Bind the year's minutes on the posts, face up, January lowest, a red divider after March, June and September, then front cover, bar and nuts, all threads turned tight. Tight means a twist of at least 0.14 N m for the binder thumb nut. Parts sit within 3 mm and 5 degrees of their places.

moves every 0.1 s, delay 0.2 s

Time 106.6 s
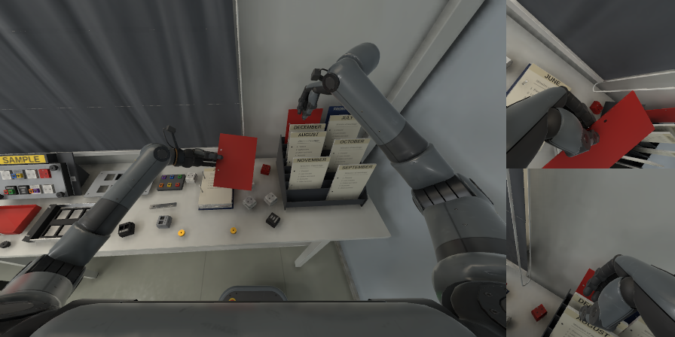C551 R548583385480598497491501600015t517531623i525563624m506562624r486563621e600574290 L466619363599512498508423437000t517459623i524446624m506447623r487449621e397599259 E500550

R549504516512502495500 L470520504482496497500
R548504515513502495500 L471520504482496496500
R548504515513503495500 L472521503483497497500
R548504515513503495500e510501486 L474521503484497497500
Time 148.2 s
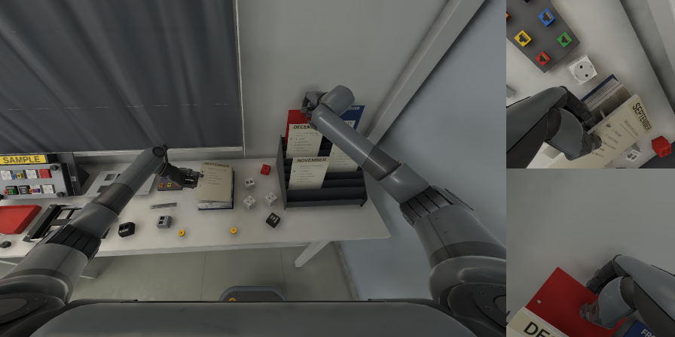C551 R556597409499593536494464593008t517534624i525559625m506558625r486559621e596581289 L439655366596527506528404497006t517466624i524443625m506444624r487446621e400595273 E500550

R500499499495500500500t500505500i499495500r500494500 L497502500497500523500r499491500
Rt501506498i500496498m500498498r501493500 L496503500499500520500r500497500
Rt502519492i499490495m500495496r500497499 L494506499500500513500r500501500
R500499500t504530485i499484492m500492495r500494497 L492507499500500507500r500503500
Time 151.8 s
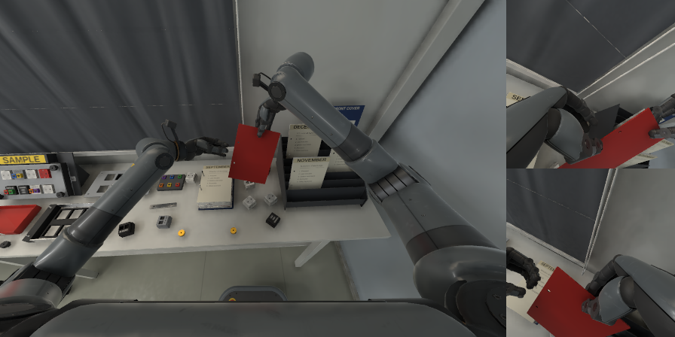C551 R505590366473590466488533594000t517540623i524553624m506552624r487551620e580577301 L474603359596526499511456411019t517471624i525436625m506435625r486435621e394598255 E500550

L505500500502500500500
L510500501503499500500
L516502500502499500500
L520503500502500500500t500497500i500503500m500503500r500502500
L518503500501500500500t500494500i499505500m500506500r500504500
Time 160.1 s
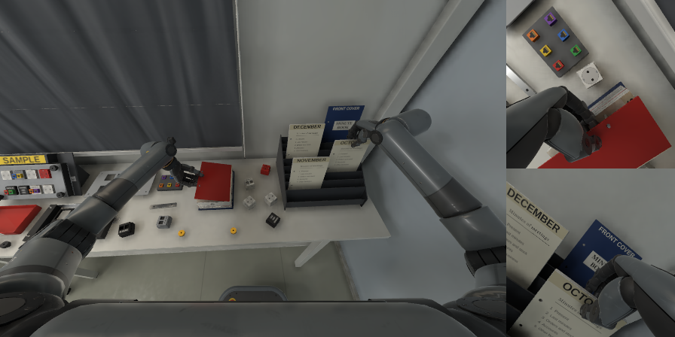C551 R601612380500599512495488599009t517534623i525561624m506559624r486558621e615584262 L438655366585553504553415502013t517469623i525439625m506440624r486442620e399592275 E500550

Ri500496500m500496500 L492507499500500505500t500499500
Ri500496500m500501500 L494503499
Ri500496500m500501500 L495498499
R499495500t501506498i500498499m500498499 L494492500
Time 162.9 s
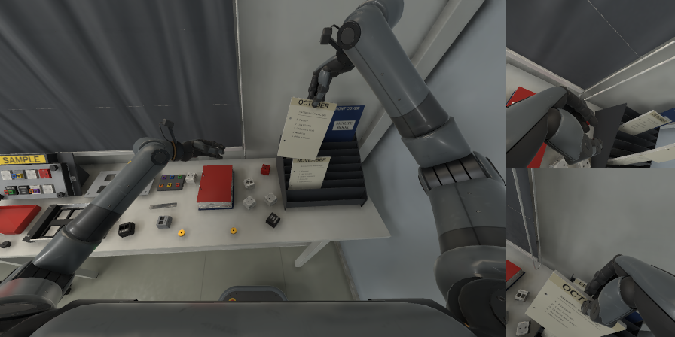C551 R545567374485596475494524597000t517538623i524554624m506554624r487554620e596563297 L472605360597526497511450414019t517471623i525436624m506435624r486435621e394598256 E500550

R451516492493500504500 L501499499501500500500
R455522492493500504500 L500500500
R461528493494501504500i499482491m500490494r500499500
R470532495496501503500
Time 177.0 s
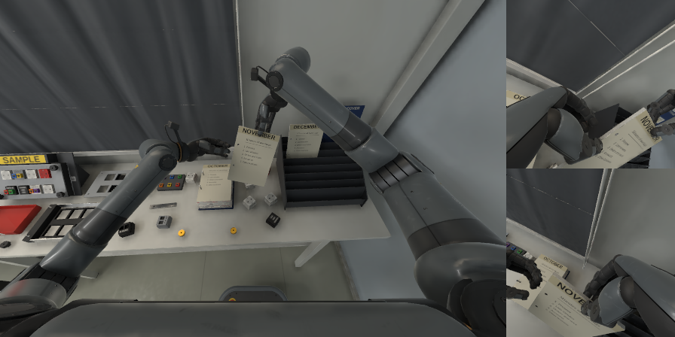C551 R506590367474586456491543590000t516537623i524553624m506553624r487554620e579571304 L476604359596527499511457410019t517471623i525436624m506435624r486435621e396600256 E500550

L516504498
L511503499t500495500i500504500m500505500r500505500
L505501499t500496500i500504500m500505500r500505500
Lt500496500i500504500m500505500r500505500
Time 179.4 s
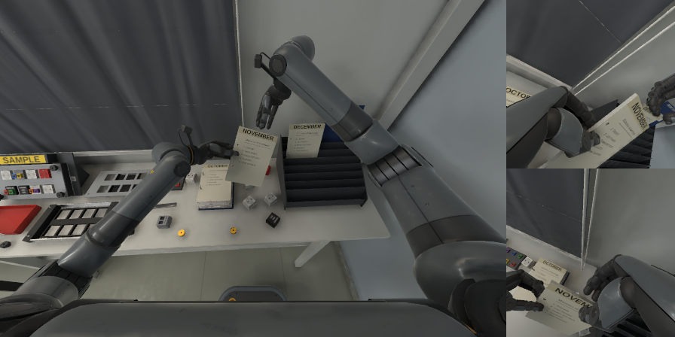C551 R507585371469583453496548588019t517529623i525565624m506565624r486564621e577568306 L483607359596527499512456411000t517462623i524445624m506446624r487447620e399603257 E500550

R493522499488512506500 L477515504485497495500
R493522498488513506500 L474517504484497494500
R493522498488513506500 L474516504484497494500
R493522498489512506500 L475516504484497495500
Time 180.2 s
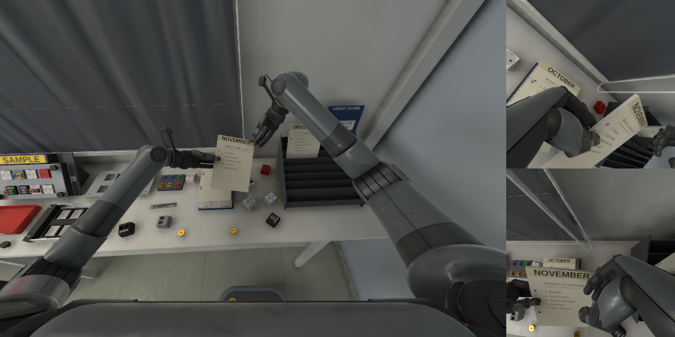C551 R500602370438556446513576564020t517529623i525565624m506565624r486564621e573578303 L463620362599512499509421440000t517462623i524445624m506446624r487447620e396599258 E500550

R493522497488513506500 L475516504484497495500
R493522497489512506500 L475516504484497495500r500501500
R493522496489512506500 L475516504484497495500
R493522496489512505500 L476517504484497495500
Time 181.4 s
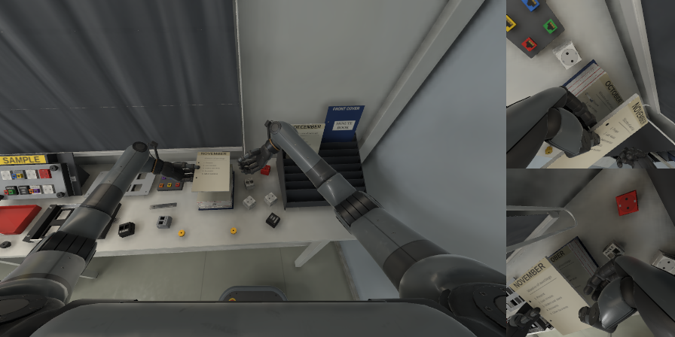C551 R486633368405513471510599510020t517529623i525565624m506565624r486564621e565595293 L439640366600496508496401490000t517462623i524445624m506446624r487446621e399596270 E500550

R494512498497505502500
R497506499498502501500
R499502499
R500500500500500500500
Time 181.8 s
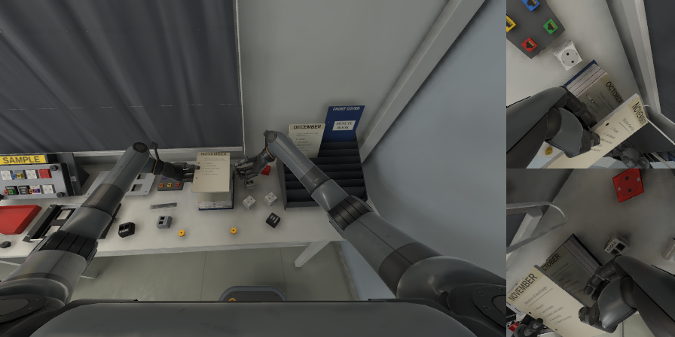C551 R482640367403507479507600502020t517529623i525565624m506565624r486564621e561598292 L439641366600495508496401490000t517462623i524445624m506446624r487446621e400596270 E500550

hold
hold
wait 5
R495504499502499503500
R489507499504498505500
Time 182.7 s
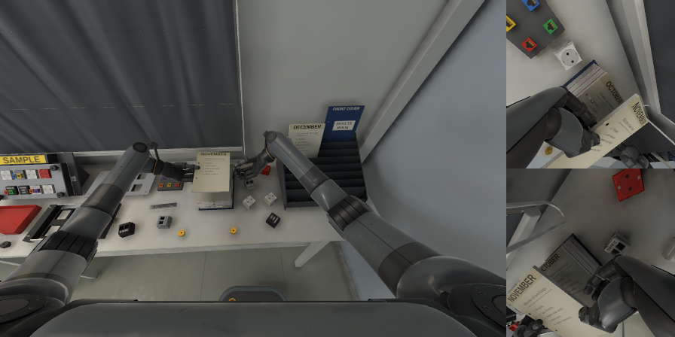C551 R482640367403507478507600501020t517529623i525565624m506565624r486564621e561598292 L439641366600495508496401490000t517462623i524445624m506446624r487446621e400596270 E500550

R483507499504498506500 L500500499
R480505499503499505500t500503500i500499500m500498500r500497500
R480503499502500502500t500505500i500497500m500496500r500495500
R483500499i500497500m500496500r500494500
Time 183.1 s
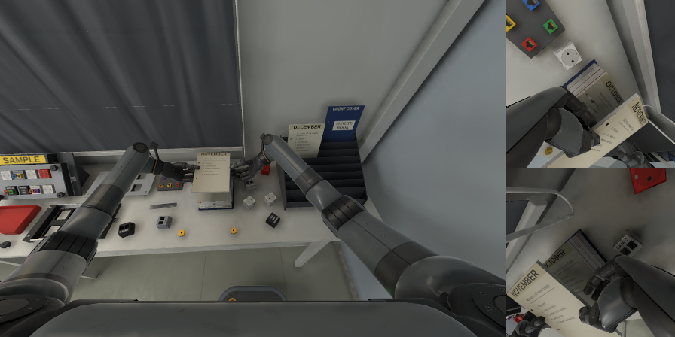C551 R477642367403501476499600506019t517529623i525565624m506565624r486564621e557598292 L439641366600495508496401490000t517462623i524445624m506446624r487446621e400596270 E500550

R490499499t500504500i500496500m500495500r501494500 Lt506469484m500511494
R497499499500500500500t500504500i500496500m500495500r501494500 L501499500
Rt500504500i500496500m500495500r501494500
Rt500504500i500496500m500495500 Lt504476490i499514494m500508496
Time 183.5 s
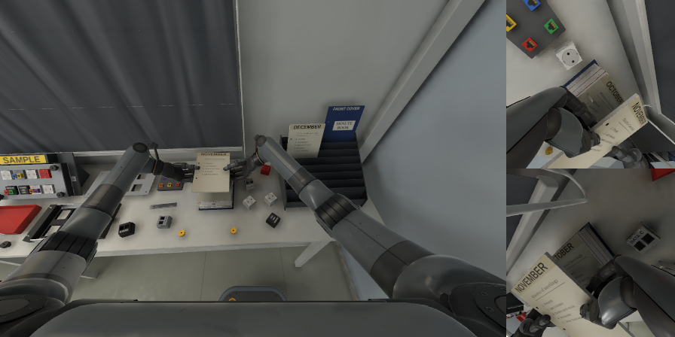C551 R471642367403500476499600507009t517535623i525561624m506559624r487557621e553597293 L439641366600495508496401490000t517462623i524445624m506446624r487446621e400596270 E500550

R500500500t500499500i500496500m500495500r500499499 Lt501492497i500505498m500503499r500501500
Ri500496500m500498500r500500499 Lt500501500i500499500m500499500r500499500
Ri500496500m500501499 Lt500501500i500499500m500498500r500498500
Rt500502499m500499499 Lt500501500i500498500m500498500r500497500
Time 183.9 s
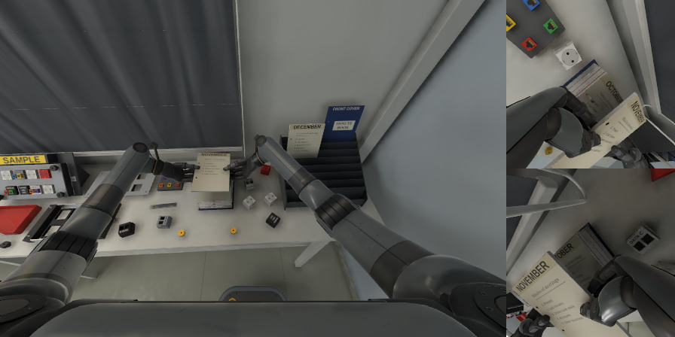C551 R471643367403500476498600507004t517535624i524556624m506554625r487554621e553597293 L439641366600495508496401490002t517463624i524445624m506446624r487447620e400596270 E500550

Rt501515496i500495498m500495499r500498499 Lt500501500i500498500m500498500r500496500
Rt503526490i499489495m500492497r500496498 Lt500505500i501494500m500494500r499493500
Rt505533484i499484491m500489495r500495498 Li501494500m500493500
Ri499482491m500489494 Lt500503500i501494500m500496501r500496501
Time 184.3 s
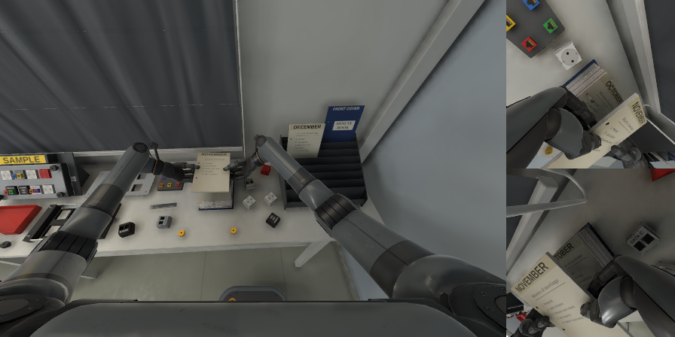C551 R471642367403500476498600507002t517536623i524554625m506554625r487554621e553597293 L439641366600495508496401490007t517465624i525442624m506443624r487443620e400596270 E500550

Rt504531485 Lr500498501
Ri498481491m500488494
L496499499i500501500
L491499499i500502500
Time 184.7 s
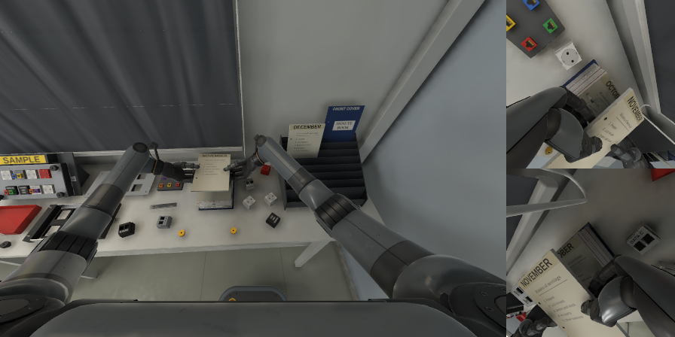C551 R471642367403500476499600507000t517538623i524555624m506554625r487553620e553597293 L439641366600495508496401490017t517469624i525435625m506437625r486438621e400596270 E500550

L483499499500500501500
L478500499499500501500i500502500
R500499499500501498500 L481504499498501503500
R501499499500502497500 L488510500496502504500
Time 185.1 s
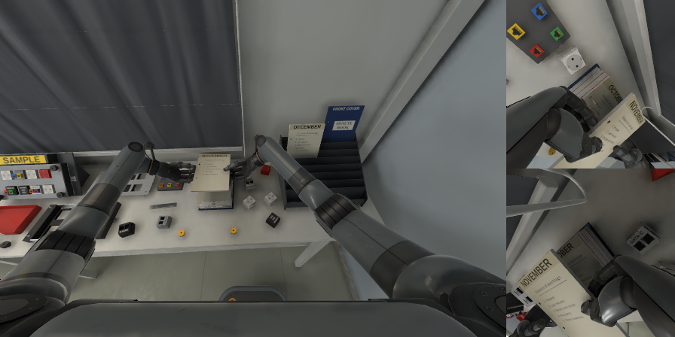C551 R471642367403500476499600507000t517538623i524555624m506554625r487553620e553597293 L434640366600495508496401490016t517469624i525436625m506438625r486438621e399595270 E500550

R501501499500502496500 L495514502494502506500
R501504500500502496500 L499515503494502506500
R500505500 L500512502495502505500
R500504499 L500508501497501504500
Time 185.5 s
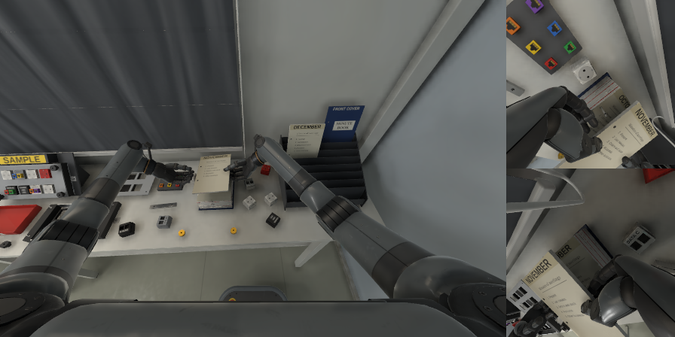C551 R471643367403506478504600507000t517538623i524555624m506553624r487552620e554598292 L429645366600503506503400497016t517469624i525437625m506438625r486438621e400593275 E500550

R500502499500500500500 L500504500
hold
hold
hold
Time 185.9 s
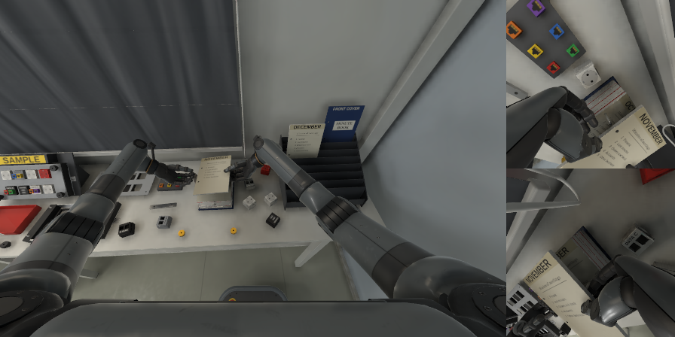C551 R471645366402507479506600507000t517538623i524555624m506553624r487552620e554598291 L429648366600507504507400500016t517469624i525437625m506438625r486438621e402592278 E500550

R500503499501499502500
R500507498502498503500
R500507498502499503500
R500505499
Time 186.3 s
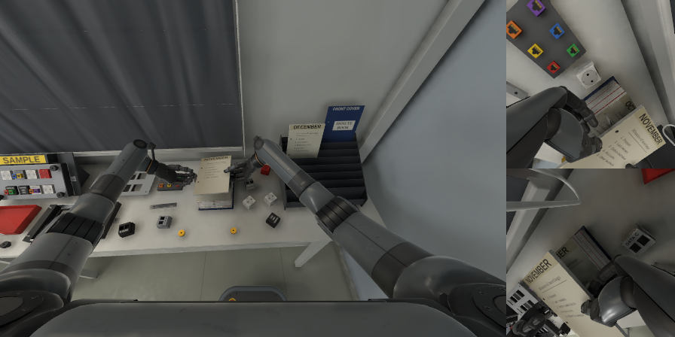C551 R471646366403506478504600508000t517538623i524555624m506553624r487552620e553598291 L429648366600507504507400500016t517469624i525437625m506438625r486438621e402592278 E500550

R501503499501500501500
hold
hold
hold
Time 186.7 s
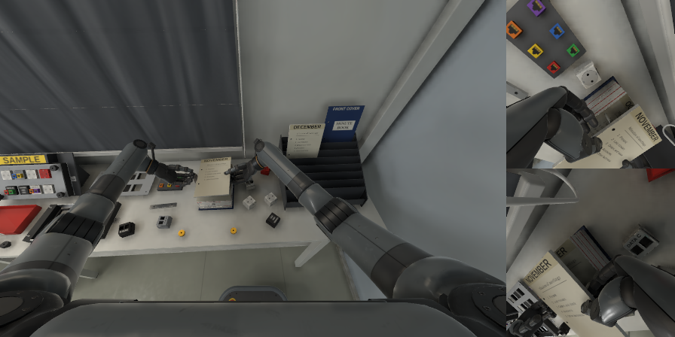C551 R471648366403504478502599510000t517538623i524555624m506553624r487552620e553599291 L429648366600507504507400500016t517469624i525437625m506438625r486438621e402592278 E500550

R500501501
R500502501500499501500m500488493r500499500
R499502500
R500503500
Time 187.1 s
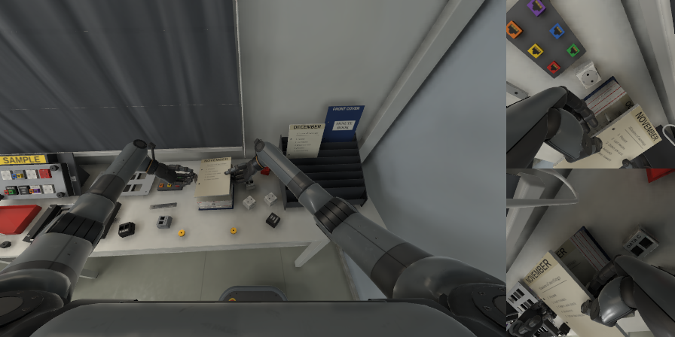C551 R471648366403504478502599510000t517538623i524555624m506553624r487552620e552599291 L429648366600507504507400500016t517469624i525437625m506438625r486438621e402592278 E500550

R500504500
R500505499
R500504499
R500503500
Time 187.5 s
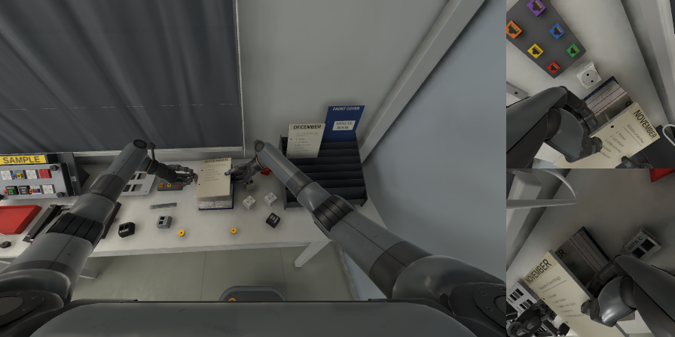C551 R471650366403503477501599510000t517538623i524555624m506553624r487552620e551598292 L429648366600507504507400500016t517469624i525437625m506438625r486438621e402592278 E500550

R500502500
hold
hold
R500501500500500499500t502516494i499490496m500494497
R500500500500500498500t500501500i500499500m500499500r500500501
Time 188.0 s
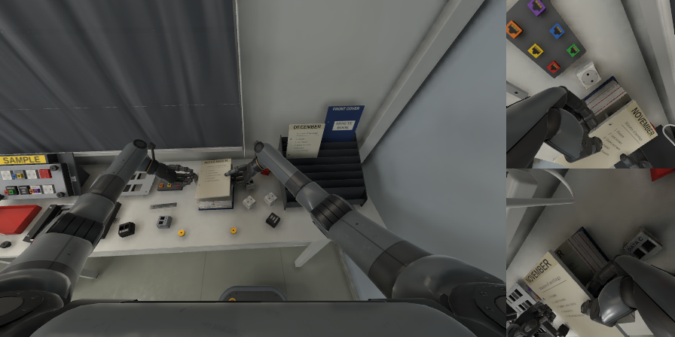C551 R471651366403503477501599510000t517538623i524555624m506553624r487552620e550597292 L429648366600507504507400500016t517469624i525437625m506438625r486438621e402592278 E500550

R501500500500501497500t500499500i500501500m500501500r500501500
R501500499500502495500t500499500i500502500m500502500r500502500
R502500499500504490500t500499499i500502499m500503499r500503500
R503500499499506486500t500499500i500503500m500503500r500504500
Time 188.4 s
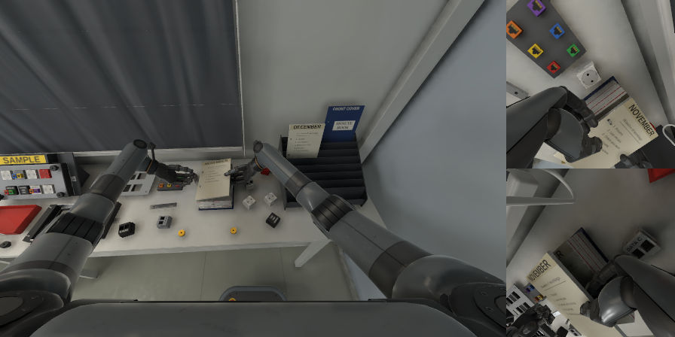C551 R471651366403506477504599511003t517535624i524556625m506553624r487552621e551598292 L429648366600507504507400500016t517469624i525437625m506438625r486438621e402592278 E500550

R503500499499507484500t500497499i500505500m500507500r499507500
R503500499499508484500t500498500m500508500r499506500e508501500
R502500499499508484500i500502500m500507500
R503501499499507484500m500506501r500502500
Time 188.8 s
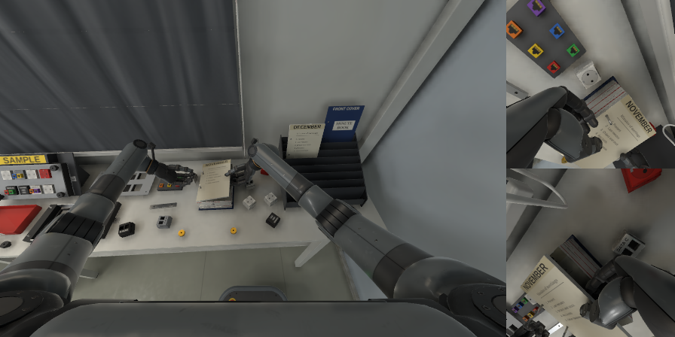C551 R472652366404525485524597509009t517533623i525560624m506558624r487557621e554600290 L429648366600507504507400500016t517469624i525437625m506438625r486438621e402592278 E500550

R502501499499505487500m500501501r500501500
R503502500499504490500m500498500
R505503500499502494500m500497500
R508503500500501498500
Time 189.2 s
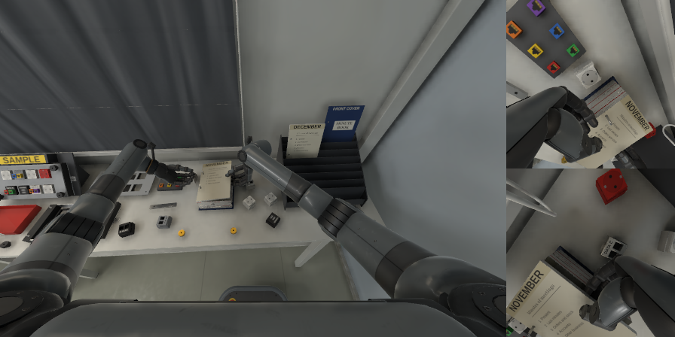C551 R474653366411546495545589504015t517532623i525562624m506564624r486562621e555599291 L429648366600507504507400500016t517469624i525437625m506438625r486438621e402592278 E500550

R510498500
R510492500t500499500i500501500m500501500r500501500 L501499500t500502500i500498500m500498500r500498500
R507489500501498499500m500501500 L501493500
R504489500503497498500 L500487499
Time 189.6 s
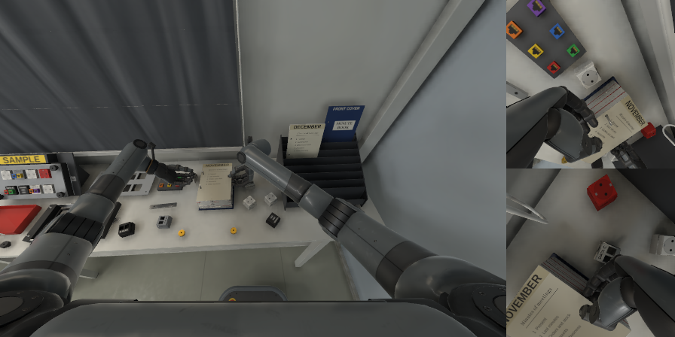C551 R477654366414550496550586502014t517532623i525562624m506562625r486562621e556599291 L429648366600507504507400500016t517469624i525437625m506438625r486438621e402592278 E500550

R503483500505494495500 L502478499502501500500
R505476501507491493500 L505470499504501500500
R506469502509489492500 L511468498508502501500
R508468501509488492500 L517471497512503502500
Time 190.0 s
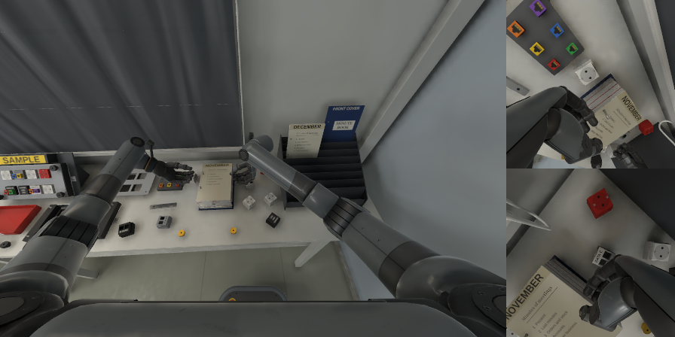C551 R479648366416554495553584508015t517531623i525563624m506563625r486563621e559598291 L430643366600507504507400499019t517471624i525435625m506436625r486436621e399591276 E500550

R512468503509486493500e514486510 L522475497515503503500e488501480
R516471505508485494500 L525479496517503503500
R520474508506484496500 L526481496517504503500
R524478510505483498500 L526481496518504502500
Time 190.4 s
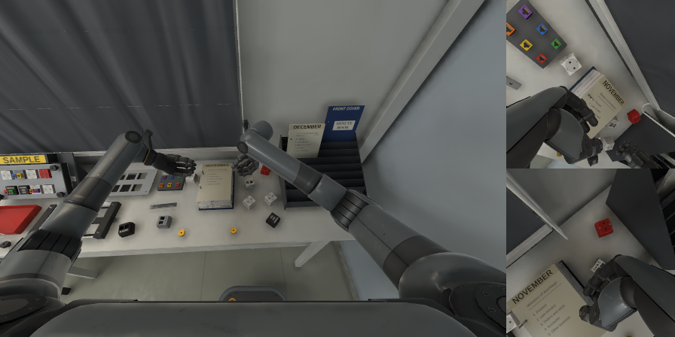C551 R483635367424564488559575530015t517531623i525563624m506563625r486563621e564594295 L437630366599510502510402482019t517471624i525435625m506436625r486436621e394592268 E500550

R527480512504483499500 L526481496518504502500
R529481512504482499500 L526481496518504503500
R530480513506482499500 L526481496518503503500
R531480513507483499500 L526481496518503503500
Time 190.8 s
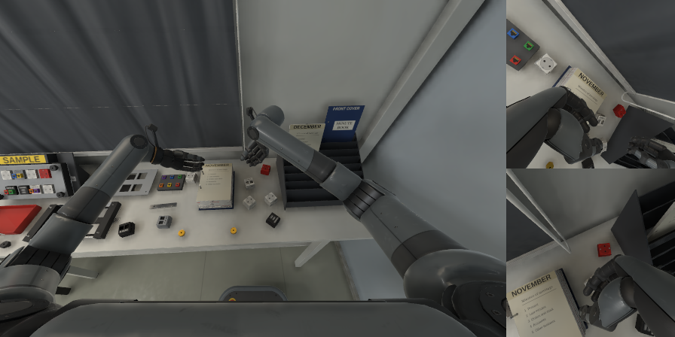C551 R494625370432569476553569550015t517531623i525563624m506563625r486563621e570588298 L448622364599514499512411456019t517471624i525435625m506436625r486436621e392594261 E500550

R531478513508484499500 L526481495518504503500
R531476512509484499500 L526481495518504503500
R530473511511485497500 L526482496517504502500
R530469511512487496500e521483499 L525481496517503502500
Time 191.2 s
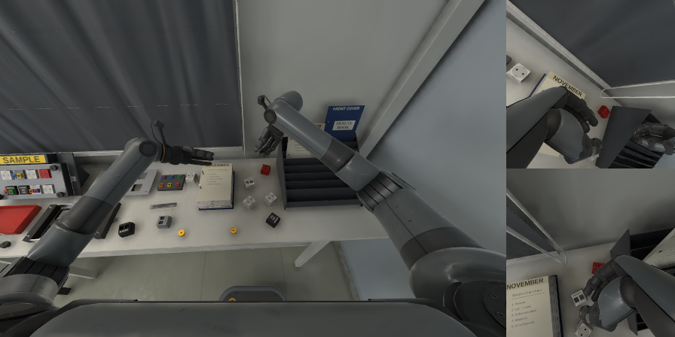C551 R507616376441573466538562568015t517531623i525563624m506563625r486563621e577582300 L459614362598520498514427433019t517471624i525435625m506436625r486436621e392596257 E500550

R529467511513488496500 L523483496516503503500
R529467510514489495500 L520485496514503502500
R528473509514490494500 L514489497510502501500
R526479509514491493500 L509494498506501501500
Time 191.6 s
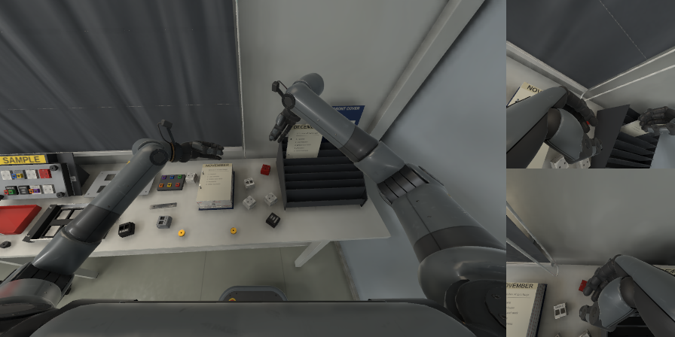C551 R521604381452582469525547585015t517531623i525563624m506563625r486563621e586575299 L470607360597525498512447416019t517471624i525435625m506436625r486436621e394598256 E500550

R524486509515492493500
R524490508515492492500 L501499500
R524493507515493491500
R523493507515494491500
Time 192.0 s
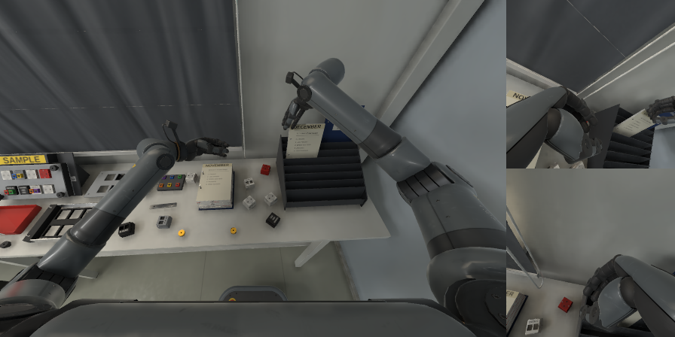C551 R533595385464592482516525596015t517531623i525563624m506563625r486563621e594572296 L474604359596526499511456411019t517471624i525435625m506436625r486436621e395600255 E500550

R522495506514495491500
R521496506514495490500
R521498506514495489500
R520497506514495489500
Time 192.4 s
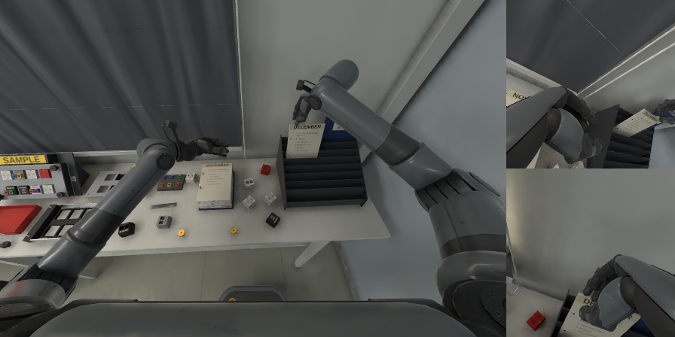C551 R543592389478598500508501600015t517531623i525563624m506563625r486563621e600571291 L474603359596526499511456411019t517471624i525435625m506436625r486436621e395600255 E500550

R519498506513496490500
R516498505511496492500
R511499503508497494500
R507499502505498496500
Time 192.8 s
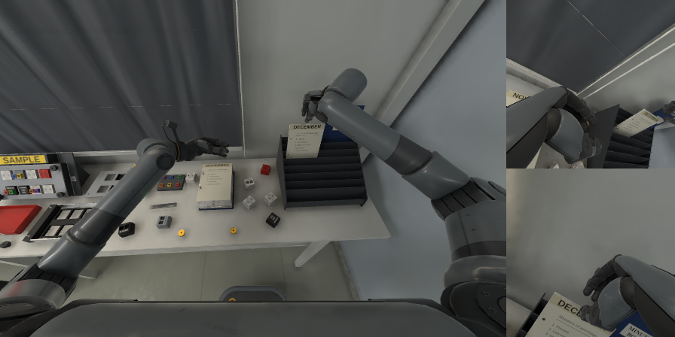C551 R552591392494598520500480598015t517531623i525563624m506563625r486563621e606571286 L474603359597526499511456411019t517471624i525435625m506436625r486436621e395600255 E500550

hold
R501500500501500500500
R500500500
hold
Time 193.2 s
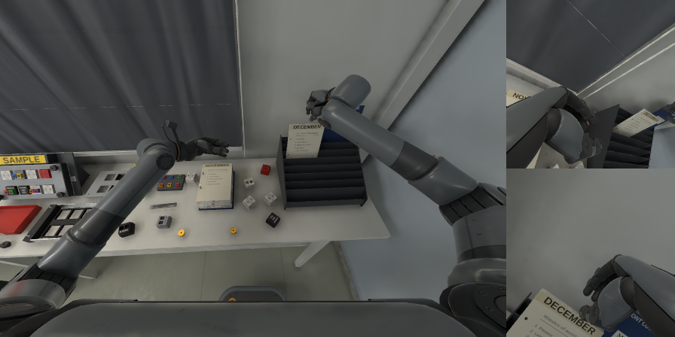C551 R556590394499596528495472596015t517531623i525563624m506563625r486563621e608572283 L474603359596526499511456411019t517471624i525435625m506436625r486436621e395600255 E500550

hold
hold
R500506501
R500513502e500502499 L500500501501500500500
R500518503
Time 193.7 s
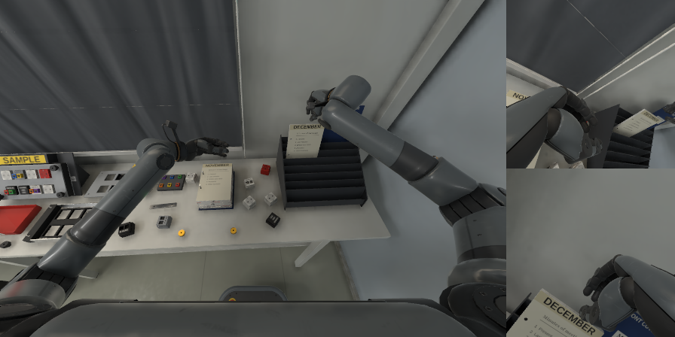C551 R556590394499596528495472596015t517531623i525563624m506563625r486563621e608572283 L474603359596526499511456411019t517471624i525435625m506436625r486436621e395600255 E500550

R501520503
R500521502
R500518501499500500500
R500514499496501500500
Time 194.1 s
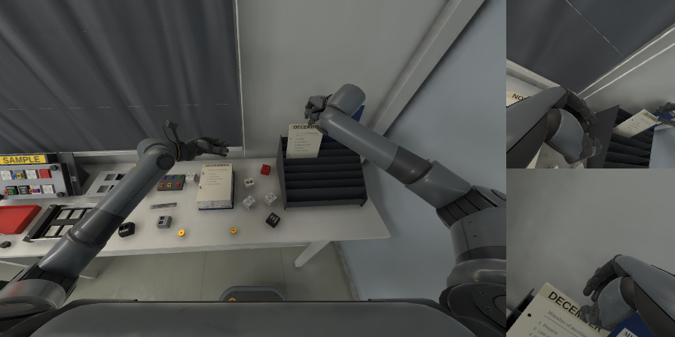C551 R556597395499596528495472596015t517531623i525563624m506563625r486563621e607574283 L474603360596526499511457411019t517471624i525435625m506436625r486436621e395600255 E500550

R500510497494500500500t500502500i500498500m500497500r500497500
R500505497490500499500t500505500i500496500m500495500r500495500
R500501498486500499500m500495500
R499499499487500500500t500504500i500496500m500495500r500495500
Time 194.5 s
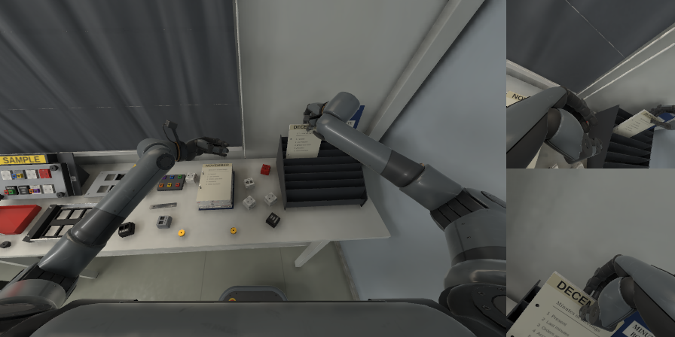C551 R556604395499597523495477597015t517531623i525563624m506562625r486563621e606575283 L474603360596526499511457411019t517471624i525435625m506436625r486436621e395600255 E500550

R499500498490500500500t500504500i500496500m500495500r500495500 L500500500
R500500498494500500500t500499500i500496500m500495500r500495500
Ri500495500m500500499r500500499
R500500500i500495500m500501499
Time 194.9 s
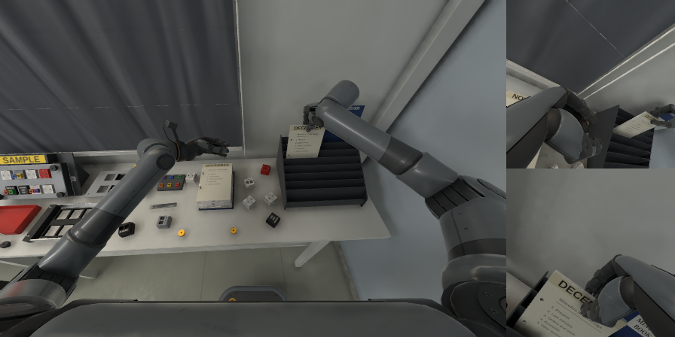C551 R556604393499600505495495600005t517536624i524558625m506556625r487557621e603572288 L475604359597526499511457411019t517471624i525435625m506436625r486436621e395600255 E500550

R500499500t501508498i500498499m500497499r500499500
R500495500t502521493i499492496m500493498r500499500
R500489501499500499500t504531487i499486493m500490496r500497499
R500477501t505532485i499483492m500489495r500495498
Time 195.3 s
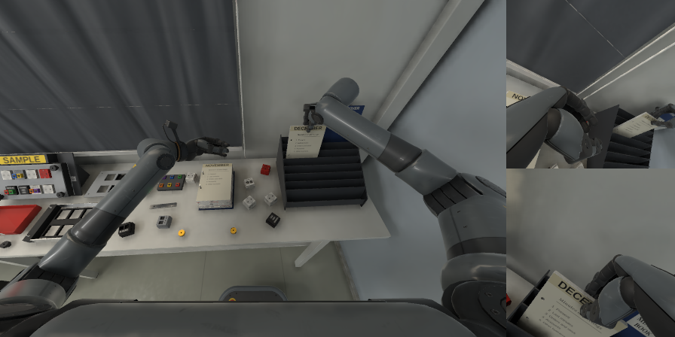C551 R556604393499600503495497600004t517535624i524554625m506555624r487556621e603571289 L475603359596526499511457411019t517471624i525435625m506436625r486436621e395600255 E500550

R499466501499500500500i499482491m500488494
R499456501499500500500e499479509
R499450501
R500448501
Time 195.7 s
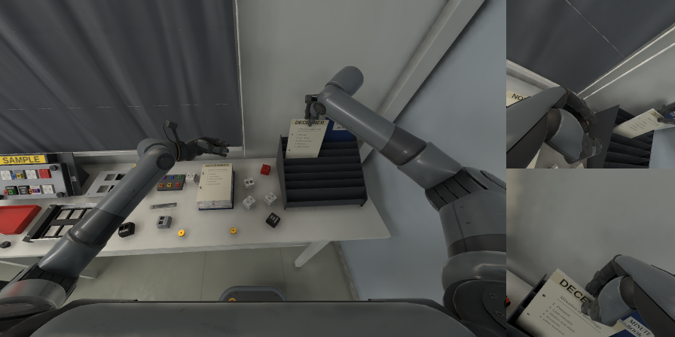C551 R556596393500600502495498600000t517538623i524555624m506554625r487554620e602568291 L475603359596526499511457411019t517471624i525435625m506436625r486436621e395600255 E500550

R500448501501500500500
R500446502502500501500
R499447501502500501500
R493455498500500501500
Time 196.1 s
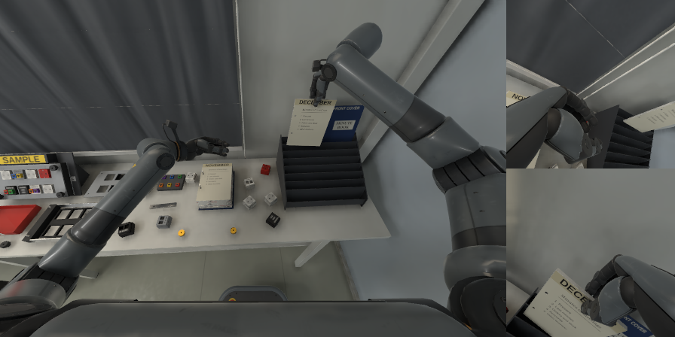C551 R556574394500600502495498600000t517538623i524555624m506554624r487553620e601558295 L475603359597526499511457411019t517471624i525435625m506436625r486436621e395600255 E500550

R486467494498500501500
R476485489494500503500
R467501484491500505500e489496508
R461512480488500506500e489500507
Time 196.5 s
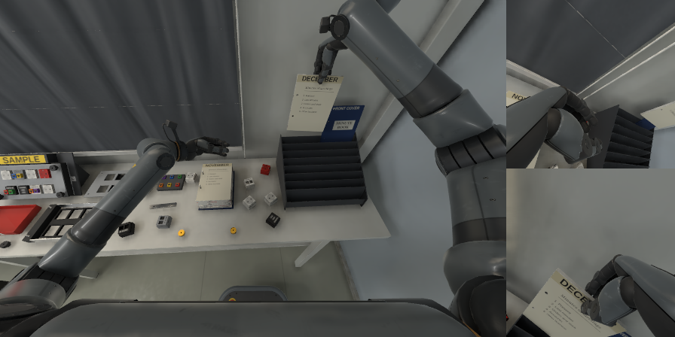C551 R553555393499600502496498600000t517538623i524554624m506553624r487553620e597550299 L475603360596526499511457411019t517471624i525435625m506436625r486436621e395600255 E500550

R458518478487500506500e486507508
R457520477487501506500e484509509
R457521478487501507500
R460523479487500506500
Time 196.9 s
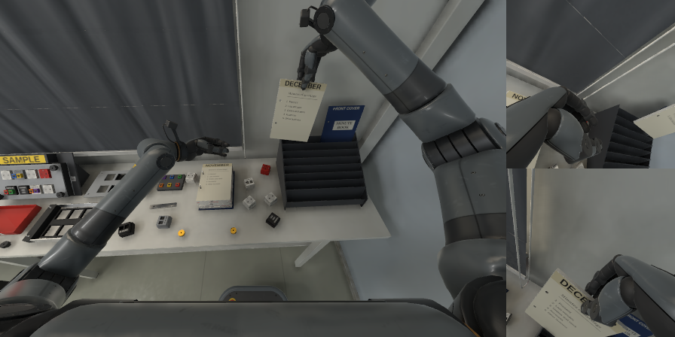C551 R537558385490599486495513599000t517538623i524554624m506553624r487553620e592550302 L475603359596526499511457411019t517471624i525435625m506436625r486436621e395600255 E500550

R463527480488500506500
R468533483489500505500
R472538485491500504500
R476539487493500504500
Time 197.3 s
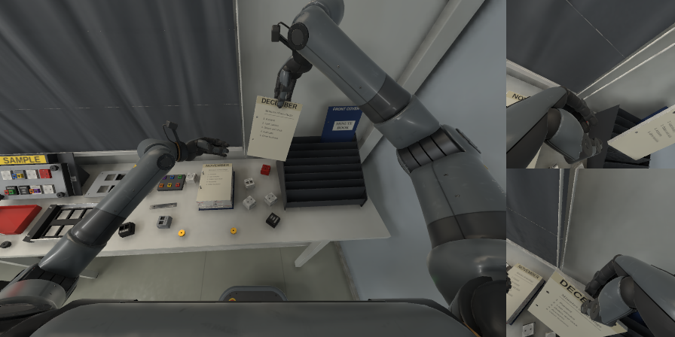C551 R519569375481593468494531595000t517538623i524554624m506553624r487553620e585556305 L475604359597526499511457411019t517471624i525435625m506436625r486436621e395600255 E500550

R480536489494500503500t504531485r500499500
R487526493495501502500
R492516496497500502500
R497507498499500501500
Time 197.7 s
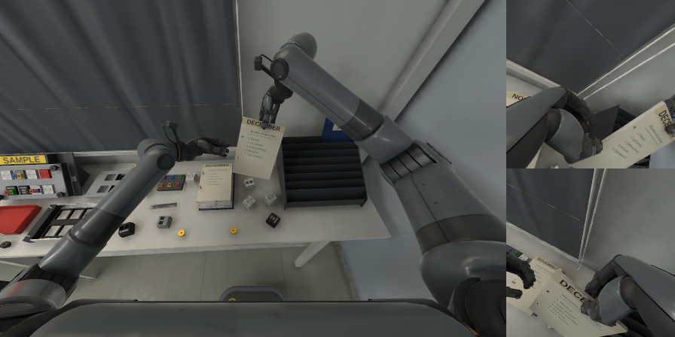C551 R508585369477588458492542591000t517538623i524554624m506553624r487553620e582565305 L475604359596526499511457411019t517471624i525435625m506436625r486436621e395600255 E500550

hold
hold
hold
L505500501500502500500
